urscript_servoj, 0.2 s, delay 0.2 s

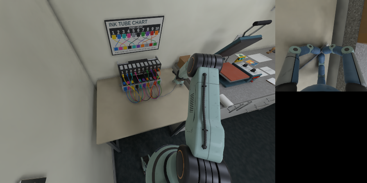R joints 28 56 83 92 -9 -16, 606 -387 857, 43 -44 -79, -35 -89 30, 8, tips 0 -12 132, 11 6 133, -10 7 132. Torso joints 310. Base. Head -14 52. Camera 42 192 1556, 60 -15 -78, -25 -97 0
servoj([0.4919, 0.9749, 1.4484, 1.6062, -0.1489, -0.2811])
rq_move(240)
set_thumb([0.000, -0.012, 0.132])
set_index([0.011, 0.006, 0.133])
set_middle([-0.010, 0.007, 0.132])
set_torso([0.310])
set_base([0.000, 0.000, 0.0000])
set_head([-0.2509, 0.8993])

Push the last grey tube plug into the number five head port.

servoj([0.4913, 0.9822, 1.4403, 1.5982, -0.1517, -0.2740])
rq_move(255)
set_thumb([0.000, -0.008, 0.130])
set_index([0.007, 0.004, 0.130])
set_middle([-0.006, 0.003, 0.129])
